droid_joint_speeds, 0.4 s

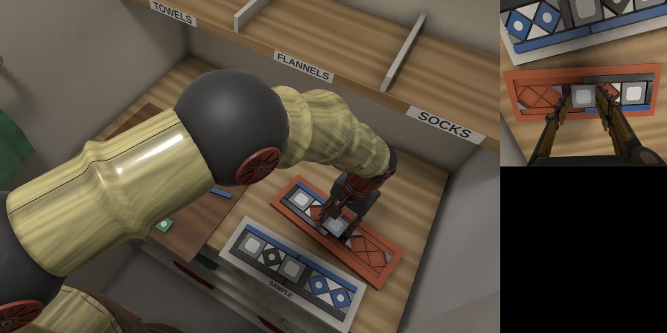R joints 27 41 29 67 0 43 -16, 643 -312 44, -1 1 -100, 20 98 1, 52. Torso joints 263. Base. Camera 193 -290 845, 49 27 -83, 52 -85 3

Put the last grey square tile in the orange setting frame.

[0.00, 0.01, 0.00, 0.00, 0.00, 0.00, 0.00, 0.56, 0.000, 0.000, 0.000, 0.000]
